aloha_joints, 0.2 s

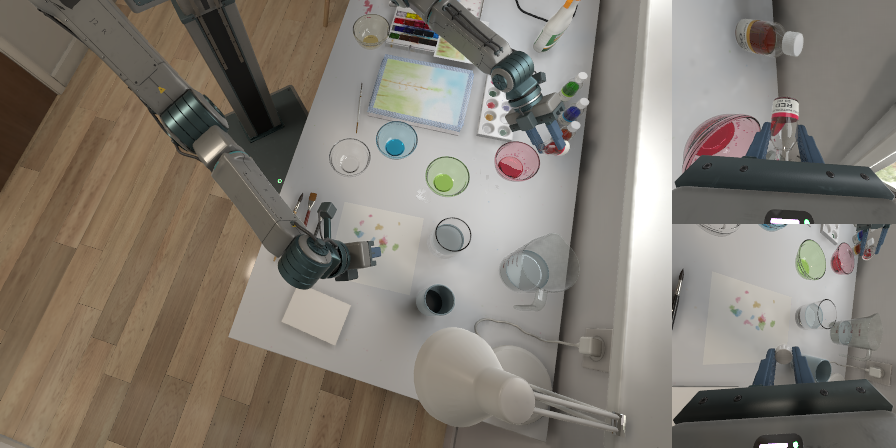R joints 52 -16 44 -156 87 -143, 760 68 177, 5 58 -81, 40 73 55, 22. L joints 18 34 69 27 -31 -72, 720 600 108, 84 22 -50, 43 31 85, 36. Torso joints 798. Camera 868 -22 887, -27 8 -96, 45 89 -6
[0.309, 0.597, 1.210, 0.466, -0.534, -1.262, 0.33, 0.912, -0.275, 0.773, -2.714, 1.515, -2.492, 0.20, 0.798]

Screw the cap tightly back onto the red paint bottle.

[0.303, 0.594, 1.231, 0.447, -0.545, -1.242, 0.28, 0.911, -0.275, 0.774, -2.714, 1.516, -2.491, 0.15, 0.798]
